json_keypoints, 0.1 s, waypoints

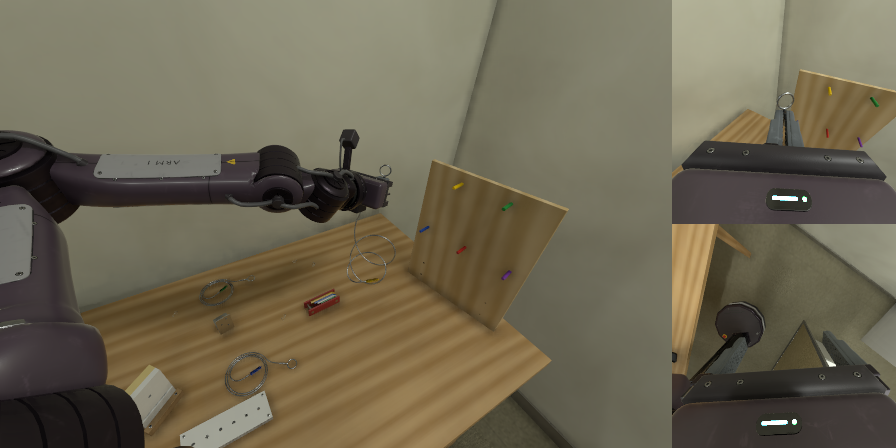R 342 -522 1259, 0 0 -100, 0 -100 0, 110. L 643 203 1171, 94 -15 -31, -14 -99 3, 4. Base. Head 28 37. Camera 131 41 1461, 70 37 -60, 47 -88 0
{"right": {"points": [342.5, -521.7, 1378.7, 342.4, -456.5, 1258.8, 342.3, -586.5, 1258.6]}, "left": {"points": [529.9, 221.2, 1207.7, 641.1, 191.8, 1171.4, 644.5, 215.1, 1170.6]}, "base": [0.0, 0.0, 0.000], "head": [0.489, 0.647]}

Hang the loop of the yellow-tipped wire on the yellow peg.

{"right": {"points": [342.7, -521.0, 1378.8, 342.7, -455.9, 1258.9, 342.6, -585.9, 1258.7]}, "left": {"points": [554.5, 193.8, 1177.7, 663.3, 149.6, 1151.2, 669.2, 169.0, 1150.8]}, "base": [-0.2, 0.2, 0.000]}
